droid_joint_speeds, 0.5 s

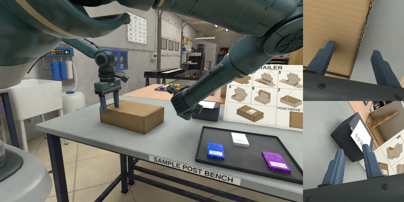R joints 78 48 -122 101 -25 -57 56, 586 -242 963, 96 4 -28, 28 -34 90, 30. L joints 98 23 -123 99 88 -58 -20, 453 92 942, 8 -1 -100, -99 9 -8, 63. Torso joints 495. Base. Camera -108 -389 1157, 87 43 -25, 45 -89 0

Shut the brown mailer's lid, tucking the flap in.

[0.08, -0.06, -0.04, -0.32, 0.05, 0.32, -0.49, 0.73, 0.00, 0.00, 0.00, -0.01, 0.01, 0.00, -0.01, 0.43, -0.001, 0.000, 0.000, 0.000]
